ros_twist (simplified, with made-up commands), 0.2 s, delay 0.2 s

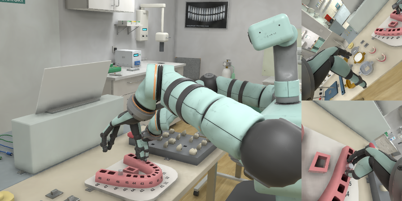R 549 -32 57, 0 3 -100, 86 -50 -1, 21, tips 10 23 104, 23 56 105, 4 56 104. L 348 372 267, 0 0 -100, -100 0 0, 81, tips 13 10 103, 18 -89 104, 3 -90 105. Base. Camera -63 947 556, 50 -84 -23, -86 -52 2

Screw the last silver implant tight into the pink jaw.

right_twist: {linear: {x: -0.001, y: -0.002, z: 0.002}, angular: {x: -0.02, y: -0.07, z: 2.07}}
right_gripper: {position: 0.025}
right_thumb: {thumb_x: 0.000, thumb_y: 0.000, thumb_z: 0.000}
right_index: {index_x: -0.003, index_y: 0.003, index_z: 0.005}
right_middle: {middle_x: 0.000, middle_y: 0.000, middle_z: 0.000}
left_twist: {linear: {x: -0.002, y: -0.007, z: 0.003}, angular: {x: 0.00, y: 0.00, z: 0.00}}
left_gripper: {position: 0.081}
left_thumb: {thumb_x: 0.000, thumb_y: 0.000, thumb_z: 0.000}
left_index: {index_x: 0.000, index_y: 0.000, index_z: 0.000}
left_middle: {middle_x: 0.000, middle_y: 0.000, middle_z: 0.000}
cmd_vel: {linear: {x: 0.000, y: 0.000}, angular: {z: 0.00}}
